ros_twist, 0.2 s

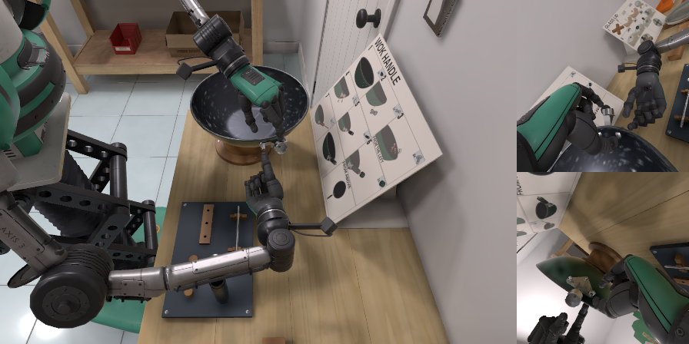R 482 -177 124, 9 90 43, 8 42 -90, 9, tips 15 30 125, 15 64 125, 6 43 74, -10 41 66, -22 39 60. L 495 -147 184, 16 -25 -96, -50 81 -30, 40, tips 15 -9 124, 15 -85 125, 6 -43 74, -10 -40 66, -22 -39 59. Base. Camera 341 -603 646, 17 60 -78, 96 -29 -1

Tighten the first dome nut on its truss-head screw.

right_twist: {linear: {x: 0.000, y: 0.000, z: 0.000}, angular: {x: 0.00, y: 0.00, z: 0.00}}
right_gripper: {position: 0.009}
right_thumb: {thumb_x: 0.000, thumb_y: 0.000, thumb_z: 0.000}
right_index: {index_x: 0.000, index_y: 0.000, index_z: 0.000}
right_middle: {middle_x: 0.000, middle_y: 0.000, middle_z: 0.000}
right_ring: {ring_x: 0.000, ring_y: 0.000, ring_z: 0.000}
right_little: {little_x: 0.000, little_y: 0.000, little_z: 0.000}
left_twist: {linear: {x: 0.004, y: -0.010, z: -0.047}, angular: {x: 0.03, y: 0.03, z: 0.00}}
left_gripper: {position: 0.045}
left_thumb: {thumb_x: 0.000, thumb_y: 0.020, thumb_z: 0.000}
left_index: {index_x: 0.000, index_y: -0.021, index_z: 0.000}
left_middle: {middle_x: 0.000, middle_y: 0.000, middle_z: 0.000}
left_ring: {ring_x: 0.000, ring_y: 0.000, ring_z: 0.000}
left_little: {little_x: 0.000, little_y: 0.000, little_z: 0.000}
cmd_vel: {linear: {x: 0.000, y: 0.000}, angular: {z: 0.00}}
